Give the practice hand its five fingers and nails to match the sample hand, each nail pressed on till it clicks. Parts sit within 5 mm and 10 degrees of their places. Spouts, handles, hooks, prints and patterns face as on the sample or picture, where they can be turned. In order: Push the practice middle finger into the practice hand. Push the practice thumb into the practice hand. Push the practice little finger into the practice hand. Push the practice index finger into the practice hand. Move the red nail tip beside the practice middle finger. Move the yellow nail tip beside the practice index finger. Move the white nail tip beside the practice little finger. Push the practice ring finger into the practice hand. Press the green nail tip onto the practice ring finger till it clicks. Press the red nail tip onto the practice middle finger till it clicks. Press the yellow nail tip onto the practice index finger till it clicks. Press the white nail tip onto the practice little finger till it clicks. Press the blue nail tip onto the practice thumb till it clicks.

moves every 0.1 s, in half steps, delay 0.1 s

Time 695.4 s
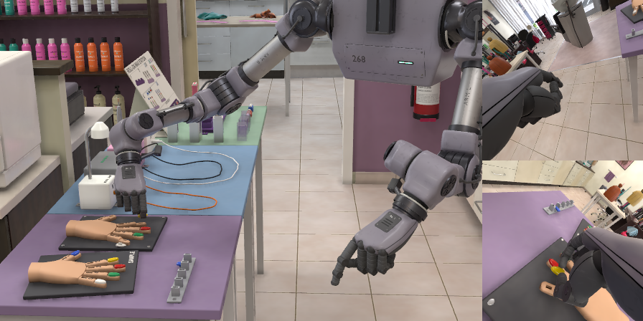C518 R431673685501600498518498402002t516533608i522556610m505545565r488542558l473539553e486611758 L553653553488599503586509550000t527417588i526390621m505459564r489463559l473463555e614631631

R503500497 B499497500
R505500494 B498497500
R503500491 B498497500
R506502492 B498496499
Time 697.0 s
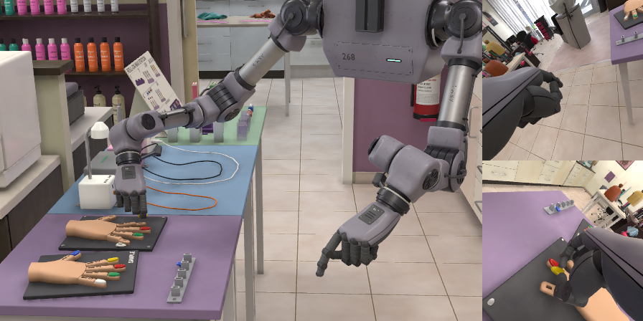C518 R431673685501600498518498402002t515533609i522556610m505545565r488542558l473539553e484617761 L547653563488599503587509549000t527417588i526390621m505459564r489463559l473463555e608631641

R512500477 B495490499
R510500480 B495490499
R511500475 B495489499
R513500475 B494489499
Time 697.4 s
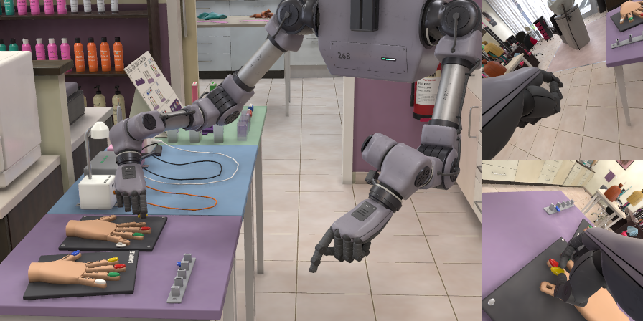C518 R431673685501600498518498402002t515533609i522555610m505545565r488542558l473539553e484620762 L544653567488599503587509549000t527417588i526390621m505459564r489463559l473463555e606631645

R514500477 B494489499
R515500474 B494488499
R514500472500498500500 B494487499
R512500473 B494487499
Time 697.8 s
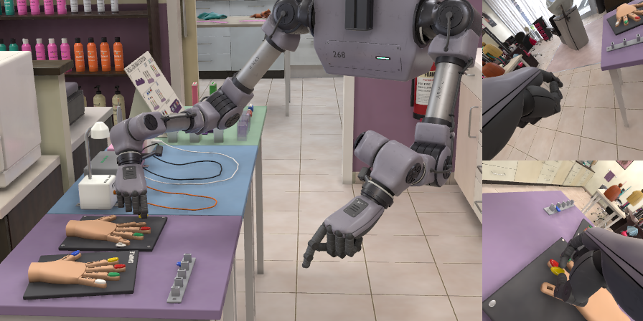C518 R431673685501600498518498402002t515533609i522555610m505545565r488542558l473539553e484623763 L541653573488599503587509549000t527417588i526390621m505459564r489463559l473463555e603631651

R516500472 B494487499
R516500472 B494487499
R516500470 B494487499
R514500470 B493487499
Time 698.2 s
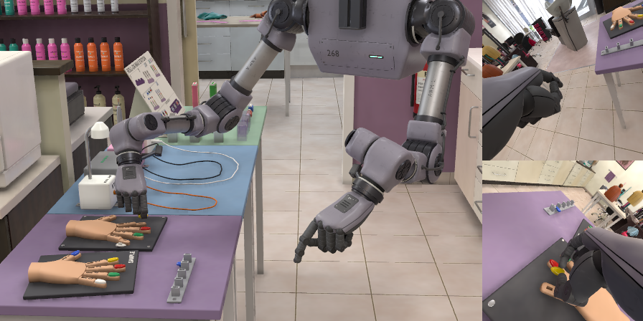C518 R431673685501600498518498402002t515533609i522555610m505545565r488542558l473539553e483626763 L537653578488599503587509549000t527417588i526390621m505459564r489463559l473463555e599631656

R516500472 B493486499
R517500469 B493485498
R516500470 B493486498
R515498468500498500500 B493486499
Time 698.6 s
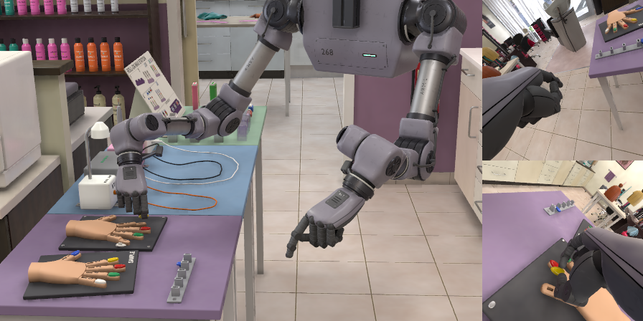C518 R431673685501600498518498402002t515533609i522555610m505545565r488542558l473539553e484628763 L533653585488599503587509548000t527417588i526390621m505459564r489463559l473463555e596631662

R519500467 B493485499
R517500469 B493485499
R516500470 B493485499
R517500467 B493485499
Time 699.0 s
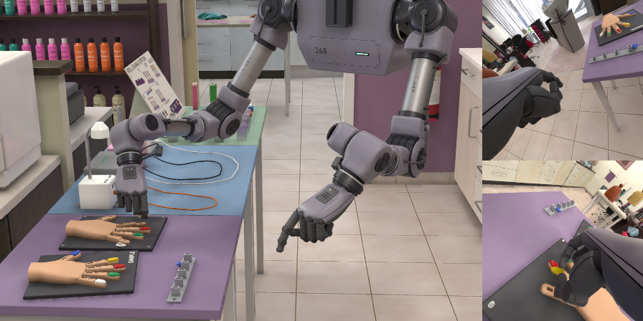C518 R431673685501600499518498402002t515533609i522555610m505545565r488542558l473539553e483630763 L529653591488599503587509548000t527417588i526390621m505459564r489463559l473463555e592631669

R518500465 B492484498
R519500467 B492484498
R517500467 B492484499
R519500467 B493485499
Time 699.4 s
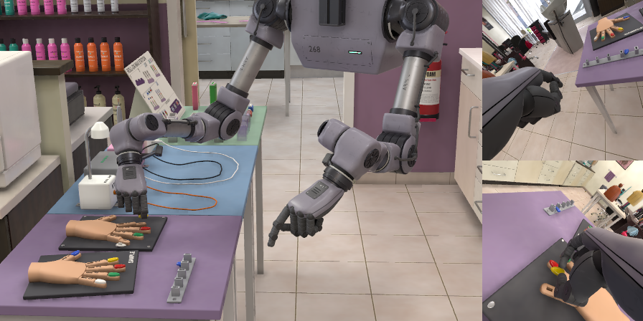C518 R431673685501600499518498402002t515533609i522555610m505545565r488542558l473539553e483630763 L525653598488599503588509547000t527417588i526390621m505459564r489463559l473463555e588631675

R518500465500498500500 B493485499
R518500465 B492484498
R517498467 B492484498
R519500467t501505497i500496498 B492484498
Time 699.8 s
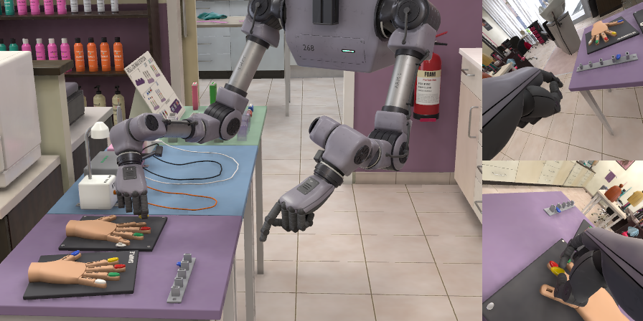C518 R432673685501600499518498402002t515533609i522555610m505545565r488542558l473539553e483630763 L521653605488599503588509547000t527417588i526390621m505459564r489463559l473463555e585631682

R518500465 B492484499
R518500465 B492484499
R519500467 B493484499
R519500467 B493484499
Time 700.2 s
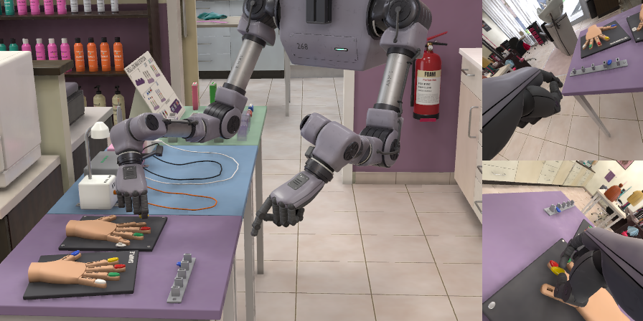C518 R432673685501600499518498402002t515533609i522556610m505545565r488542558l473539553e483630763 L517653612488599503588509547000t527417588i526390621m505459564r489463559l473463555e581631689

R516498465501498502500 B492484498
R518500465 B492484498
R517500469 B492485499
R517500469 B493485499
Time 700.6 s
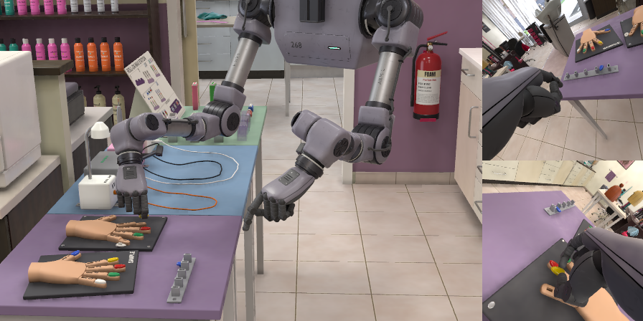C518 R432673685501600499518499402002t515533609i522556610m505545565r488542558l473539553e482628764 L513653620488599504588509546000t527417588i526390621m505459564r489463559l473463555e577631696

R518500465 B493485499
R517500467 B493485499
R517498467498498501500 B493485498
R518500471 B493486498
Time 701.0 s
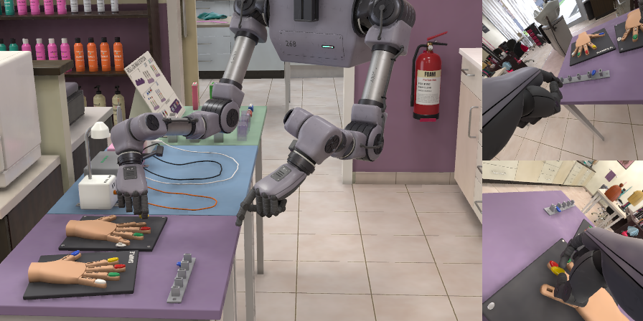C518 R432673685501600499518499402002t515533609i522556610m505545565r488542558l473539553e482626765 L509653626488599504588509546000t527417588i526390621m505459564r489463559l473463555e573631702

R517500467 B493486499
R516500470 B493486499
R516500470 B493486499
R514500472500500500500 B493486499
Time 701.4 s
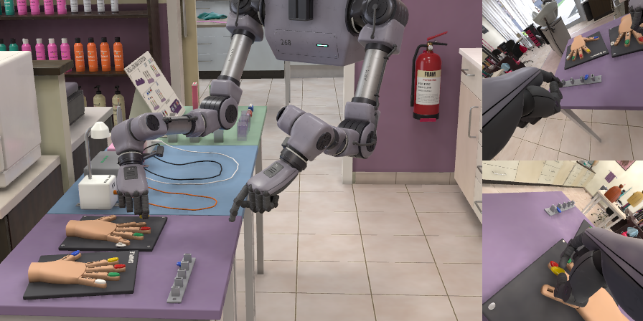C518 R432673684501600498518498402002t515533609i522556610m505545565r488542558l473539553e481624766 L505653633488599504589509546000t527417588i526390621m505459564r489463559l473463555e570631708

R516500472 B493487499
R516498472 B494487499
R514500472 B494487499
R514500472 B494487499
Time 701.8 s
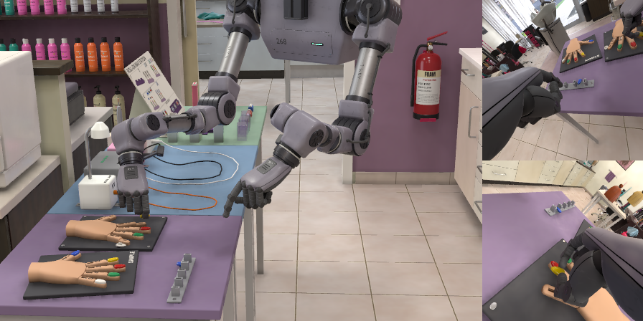C518 R432673685501600498518498402002t515533609i522556610m505545565r488542558l473539553e479621767 L502653639488599504589509545000t527417588i526390621m505459564r489463559l473463555e567631714

R515500474500498500500 B494488498
R515500474 B494488499
R512498473 B494488499
R511498475 B495489499
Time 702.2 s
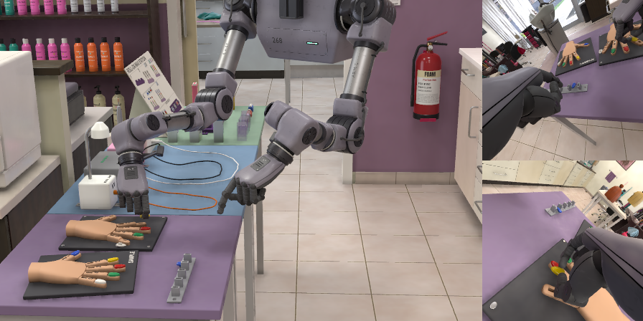C518 R432673684501600498519498402002t515533609i522556610m505545565r488542558l473539553e477618769 L499653644488599504589509545000t527417588i526390621m505459564r489463559l473463555e564631719

R512500479 B495490499
R514500477 B495490499
R514500477 B495490499
R510500480 B495490499
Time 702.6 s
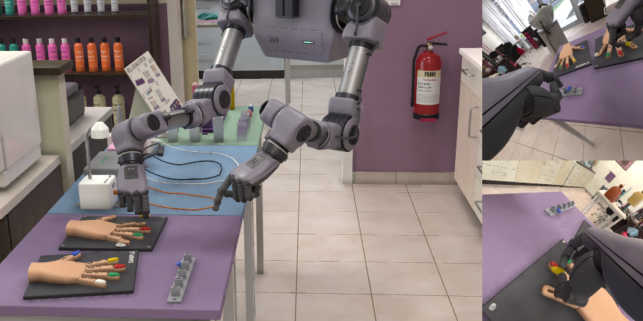C518 R433673685501600498518498402002t515533609i522556610m505545565r488542558l473539553e476615770 L496653649488599504589509545000t527417588i526390621m505459564r489463559l473463555e562631724

R510500480 B495490499
R509500482 B496491499
R509500482 B496492499
R509500482 B496492500
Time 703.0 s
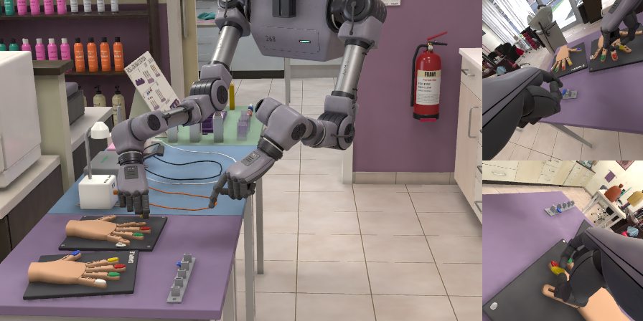C518 R432673685501600499518498402002t515533609i522556610m505545565r488542558l473539553e474613771 L494653654488599504589509545000t527417588i526390621m505459564r489463559l473463555e560631728

R509500482 B496492500
R508500487500498500500 B497493499
R508500487 B497494499
R506498486 B497494500
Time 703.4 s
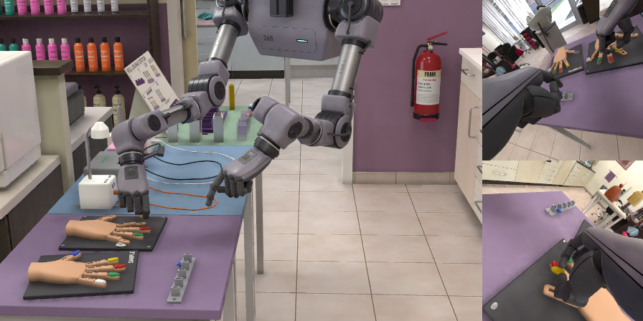C518 R432673685501600499519498402002t515533609i522556610m505545565r488542558l473539553e472610772 L492653657488599504589509544000t527417588i526390621m505459564r489463559l473463555e558631731

R506500487 B497494500
R507500489 B498495499
R505498490 B498496499
R505500490 B498496500
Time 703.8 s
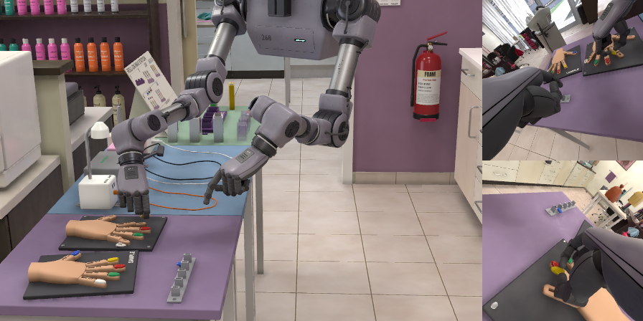C518 R432673685501600499519498402002t515533609i522556610m505545565r488542558l473539553e471607772 L491653659488599504589509544000t527417588i526390621m505459564r489463559l473463555e557631733

R504502492 B498496500
R505500494 B499497500
R502498493 B499497500
hold
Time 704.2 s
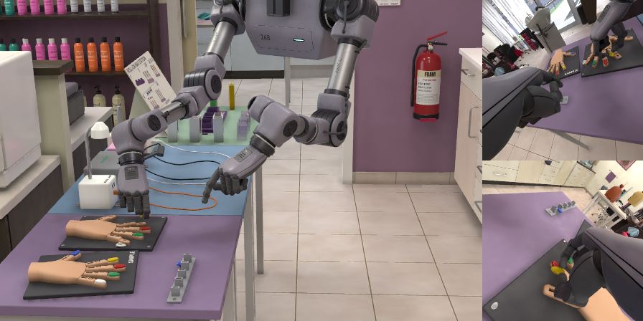C518 R433673685501600498519498402002t515533609i522556610m505545565r488542558l473539553e470606772 L490653661488599504589509544000t527417588i526390621m505459564r489463559l473463555e556631735

R501500497 B499499499
hold
R501500497
hold
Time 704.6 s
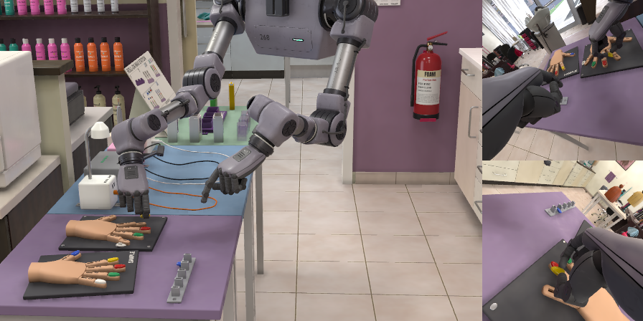C518 R433673685501600498518498402002t515533609i522556610m505545565r488542558l473539553e469605772 L489653661488599504589509544000t527417588i526390621m505459564r489463559l473463555e556631735

hold
hold
R487502511500502500500t502506497i500494496 L488506510500506500500
R475504521498504501500t502510496i499491494 L474514519500512500500
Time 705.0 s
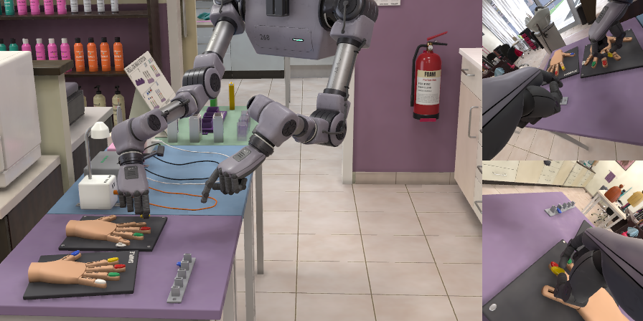C518 R432673685501600498518498402002t515533609i522556610m505545565r488542558l473539553e469606773 L489653661488599504590509544000t527417588i526390621m505459564r489463559l473463555e555631735

R470510524498506501500t502512495i499489493m500500499r500501499l500501499 L460522532503518501500
R473514521498506501500t502513494 L448528540503524501500
R485510513i499488493m500500499r500501499l500501499 L442532542503528501500
R495502504m500500499r500500499 L437532545504528501500
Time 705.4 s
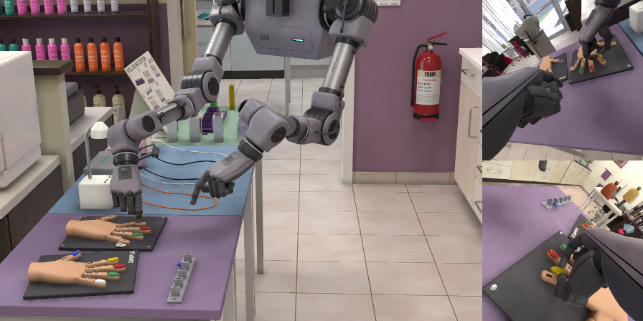C518 R426676690500600497514497401002t515533609i522556610m505545564r488543557l472540552e468609776 L480658669489599507595509529000t527417588i526390621m505459564r489463559l473463555e548629738

L435532548504530501500
Rt502512495i499489493r500500499 L435532546503530501500
L437532545503528501500
Rt502511495i499490493l500500499 L442530542502524499500
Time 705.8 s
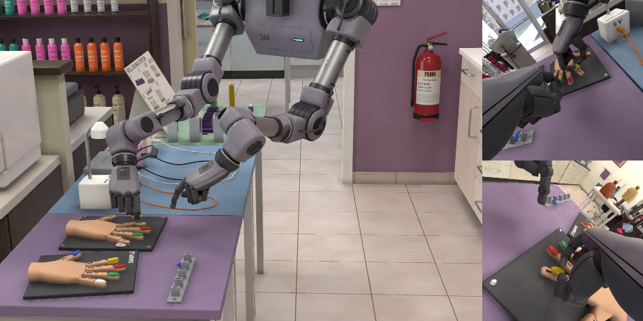C518 R426675689500600497514497401002t515533609i522556610m505545563r488543556l472540551e468609776 L466666679490599512599509508000t527417588i526390621m505459564r489463559l473463555e538624739

Rt502510495i499490494 L455522531502518499500
L469514520500514500500
Ri499491494 L486506509
L497502503
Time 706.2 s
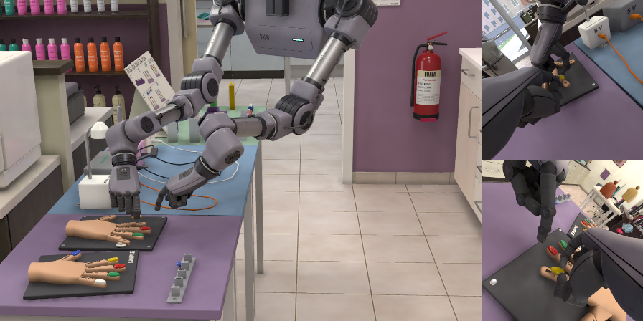C518 R426675689500600497514497401002t515533609i522556610m505545563r488543556l472540550e468609776 L457670686492599514599508495000t527417588i526390621m505459564r489463559l473463555e533621738

Rt502509496
hold
R500500500 L498502501
R507502502497502499500 L486504502
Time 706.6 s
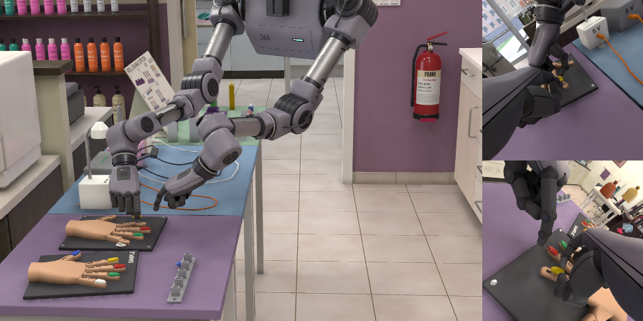C518 R426675689500600497514497401002t515533609i522555610m505545563r488543556l472540550e468609776 L457670686492599514599509495000t527417588i526390621m505459564r489463559l473463555e533621738

R516506503497502497500t502510495 L473506507503502501500
R513510502497502497500 L465508509
R506510500 L466510507
L473510502
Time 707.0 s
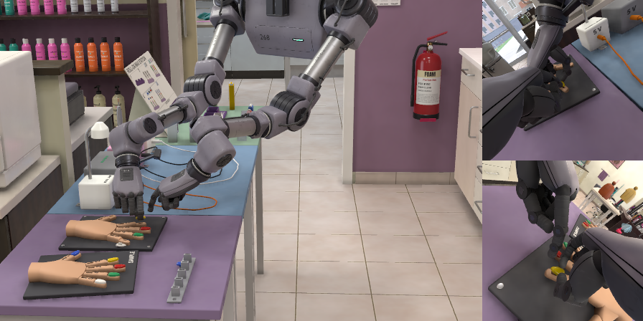C518 R429677690502600495513495401002t515533609i522555610m505545563r488543556l472540550e470612778 L451672687492598515599509494000t527417588i526390621m505459564r489463559l473463555e529617737

L483510499
L492506501
hold
L500500500
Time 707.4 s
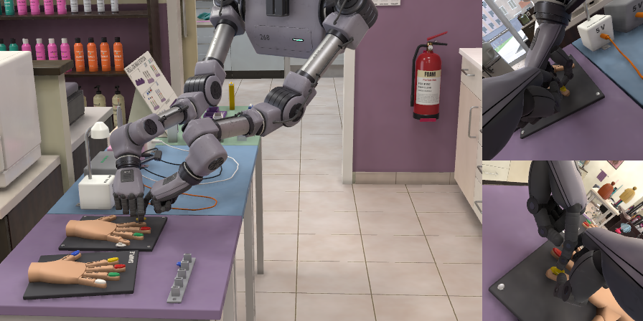C518 R429677690502600495513494401002t515533609i522555610m505545563r488543556l472540550e470612778 L448674687492599515599509494000t527417588i526390621m505459564r489463559l473463555e527615736

hold
hold
R500502500 L500502500
L497504499
R500504500
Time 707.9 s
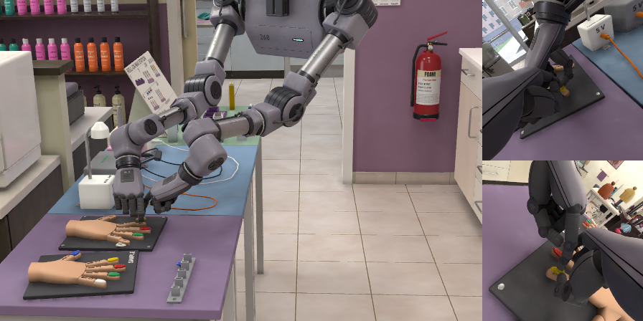C518 R429678690502600495513495401002t515533609i522555610m505545563r488543556l472540550e470612778 L447674687492599515599509494000t527417588i526390621m505459564r489463559l473463555e527614735

R497504499 L497502499
L497504499497498499500
R500502500
hold
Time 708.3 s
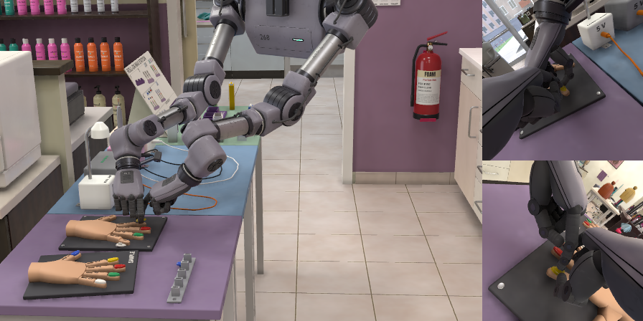C518 R429678690502600495513495401002t515533609i522555610m505545563r488543556l472540550e469611778 L447675687492599514600508495000t527417588i526390621m505459564r489463559l473463555e526614735

Rt502511494i499490494
hold
Rt502512494
R500502500
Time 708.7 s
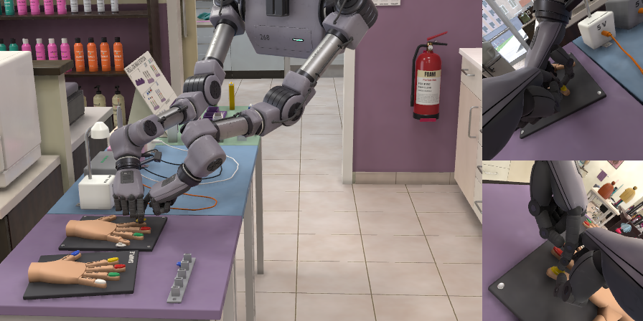C518 R429678690502600495513495401002t515533609i522555610m505545563r488543556l472540550e469611778 L447675687492599514600508495000t527417588i526390621m505459564r489463559l473463555e526614735

L499504503501502502500
L499506503
L500504500
L500504500
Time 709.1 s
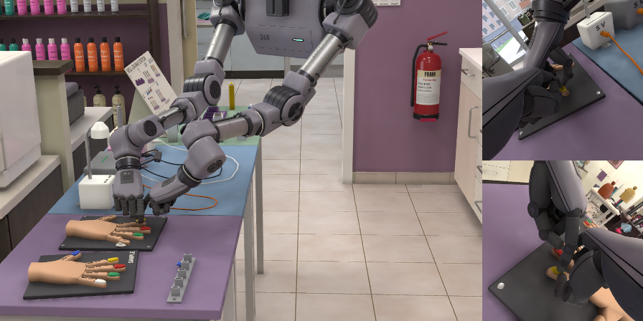C518 R429678690502600495513495401002t515533609i522555610m505545563r488543556l472540550e469611778 L447675687492599514599509494000t527417588i526390621m505459564r489463559l473463555e526614735

hold
hold
hold
R501502502 L501504502501500497500
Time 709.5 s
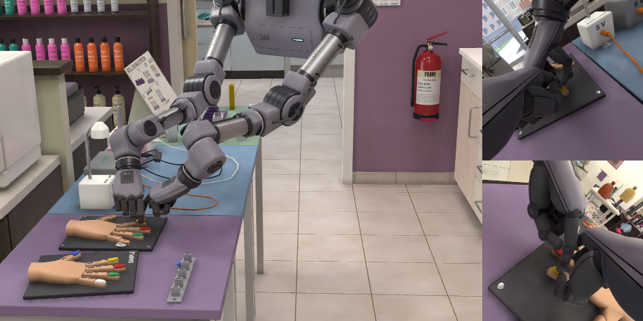C518 R429678690502600495513495401002t515533609i522555610m505545563r488543556l472540550e469611778 L447676687492599514599509494000t527417588i526390621m505459564r489463559l473463555e526614735

R501504502 L501506502501500496500
R503504501 L500504500499500496500
R503504501 L500504500499502496500
hold
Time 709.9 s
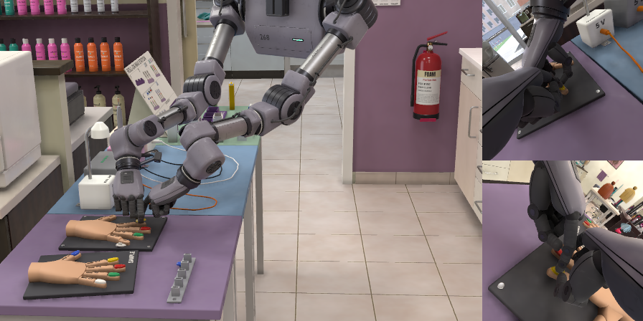C518 R429678690502600495513494401002t515533609i522555610m505545563r488543556l472540550e469611778 L447676687494599514600507493000t527417588i526390621m505459564r489463559l473463555e526613734

R503504501500498500500 L503504501
L503504501
R503504501500500500500
hold
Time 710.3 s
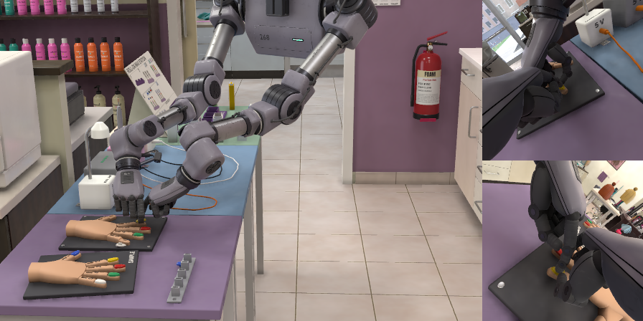C518 R429678690502600495514494401002t515533609i522555610m505545563r488543556l472540550e469611778 L447676687494599514600507493000t527417588i526390621m505459564r489463559l473463555e526613734

R503504503
R503506503 L503504501501500496500
L503506501500500494500
R503508503 L503506501
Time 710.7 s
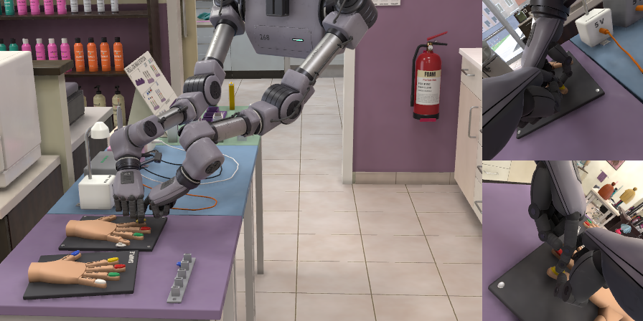C518 R429679690502600494513494401002t515533609i522556610m505545563r488543556l472540550e469611778 L447676687495599515600506493000t527417588i527389621m505459564r489463559l473463555e525612734

R504508505
L505508503500500494500
R504508505
hold
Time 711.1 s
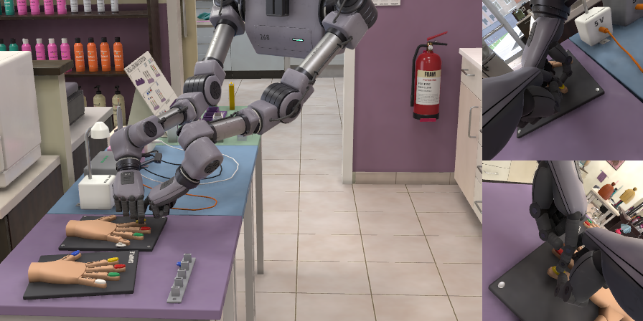C518 R429679690502600494513494401002t515533609i522556610m505545563r488543556l472540550e469612778 L447676687497599515600504493000t527417588i527388620m505459564r489463559l473463555e525611733

Rt503513494i499489494
hold
hold
hold
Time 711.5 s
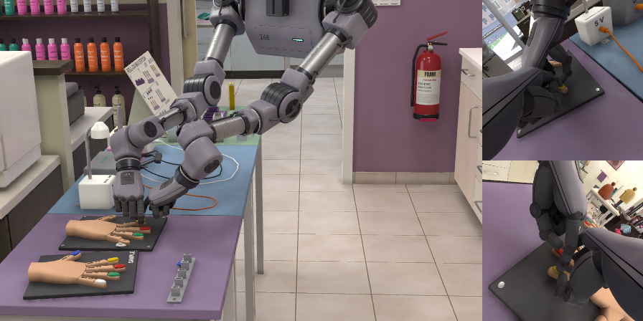C518 R429679690502600494513494401001t514534609i522556610m505545563r488543556l472540550e469612778 L447677687497599515600504493000t527417588i527388620m505459564r489463559l473463555e525611733

L506510505498500494500
R506508505
L506512505500500494500
L506512505499500492500
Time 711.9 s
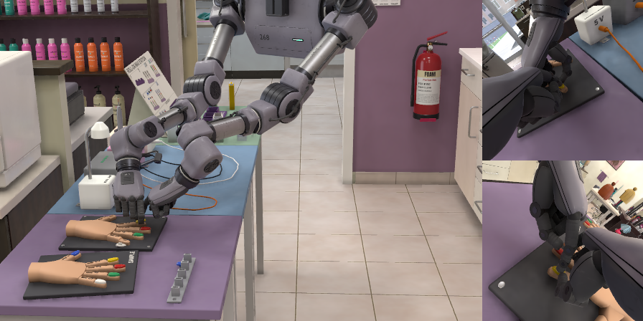C518 R429679690501600494513494401001t514534608i522556610m505545563r488543556l472540550e469612778 L447677687498599514600504492000t527417588i527387620m505459564r489463559l473463555e525611733

Rt504511494 L506512506499500492500
L506514506
hold
hold
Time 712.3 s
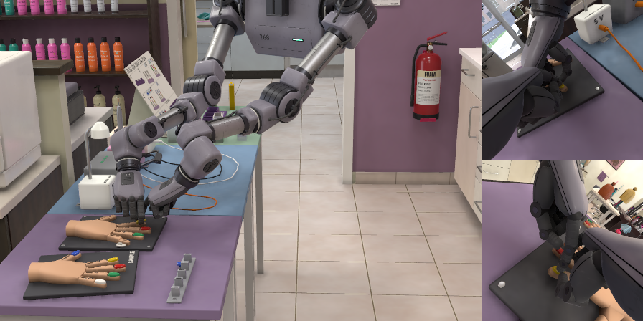C518 R429679690501600494513494401001t514534608i522556611m505545563r488543556l472540550e469612778 L447677687498599514600503492000t527417588i527386619m505459564r489463559l473463555e524611733

R506508505 L506514506499500492500
L508516506
R506508506 L509516508501500489500
hold
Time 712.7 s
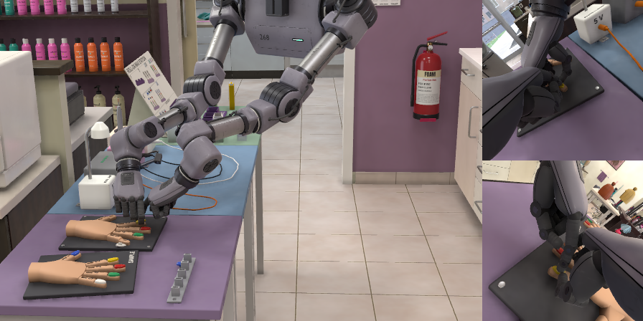C518 R429679690501600494513494401001t514534608i522556611m505545563r488543556l472540550e469612778 L448677686499599514600502492000t527417588i527385619m505459564r489463559l473463555e524611733

R506510506t504512495i499488492 L507518508499500490500
L509518508499500490500
L509518508
hold
